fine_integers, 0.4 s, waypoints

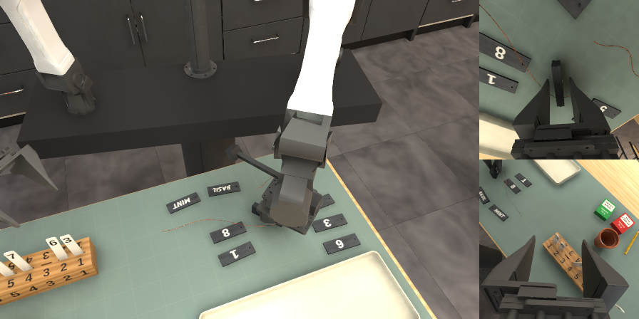R 437 -292 178, 44 58 -69, 82 -56 6, 75. L 409 96 18, -2 -1 -100, -77 64 1, 32. Camera 812 -21 666, -65 10 -76, 15 99 0
43678,-29190,17838,-23049,-12510,-10302,7500,40855,9561,1831,13208,-28197,30,3225

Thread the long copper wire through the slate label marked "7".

43686,-29169,17847,-23042,-12518,-10302,7500,40519,9924,3722,13233,-28255,-116,5271
